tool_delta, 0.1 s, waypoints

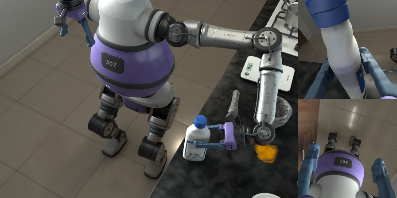R -232 648 864, 0 100 0, -87 0 49, 100. L 180 899 639, -96 26 13, 13 0 99, 44. Camera 1019, 1 74 67, 100 -1 0

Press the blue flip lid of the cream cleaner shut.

R500500500501500500500 L501500500500500500530
